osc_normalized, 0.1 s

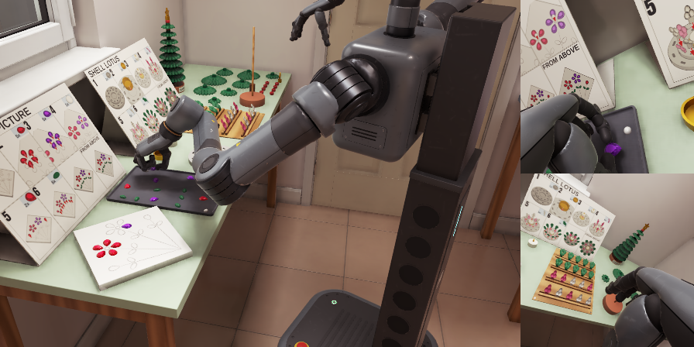R 419 -299 1096, 0 1 -100, 100 0 0, 96, tips 17 -13 122, 29 106 123, 6 107 125, -18 107 121. L 628 223 785, 5 -6 -100, -73 -68 0, 5, tips 17 -31 107, 25 -59 109, 6 -45 65, -13 -42 58. Camera -252 1021 1455, 46 -73 -50, -83 -55 3

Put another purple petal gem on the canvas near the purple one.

[0.000, 0.000, 0.000, 0.000, 0.000, 0.000, -1.00, 0.000, 0.000, 0.000, 0.000, 0.000, 0.000, 0.000, 0.000, 0.000, 0.000, 0.000, 0.000, -0.037, 0.090, 0.015, -0.003, -0.005, -0.030, 1.00, 0.000, 0.000, 0.000, 0.000, 0.000, 0.000, 0.000, 0.000, 0.000, 0.000, 0.000, 0.000]
